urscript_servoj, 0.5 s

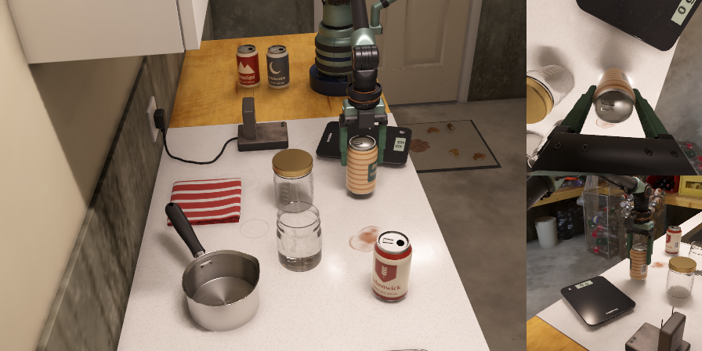R joints 2 54 60 65 -2, 550 -19 1003, 1 0 -100, 0 100 0, 66. Camera 1585 -204 1707, -82 -2 -58, 2 100 -7
servoj([0.0349, 0.9423, 1.0509, 1.1394, -0.0345])
rq_move(45)

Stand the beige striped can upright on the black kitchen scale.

servoj([0.0233, 0.5390, 1.5977, 0.9953, -0.0230])
rq_move(77)
